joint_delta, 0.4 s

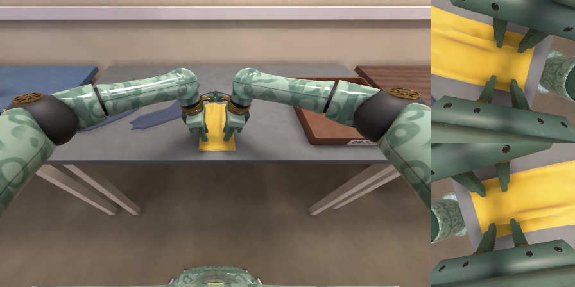R joints 92 17 -95 71 115 -83 -13, 577 -40 31, 0 22 -98, 100 0 1, 31. L joints 90 17 -91 72 114 -85 -11, 575 39 32, 0 -22 -97, -100 -1 0, 31. Torso joints 259. Base. Head 0 52. Camera 175 0 487, 62 0 -79, 0 -100 0

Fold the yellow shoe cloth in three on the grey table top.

R480522491552464532537497 L477506496524475518494497 B500500500 E501501
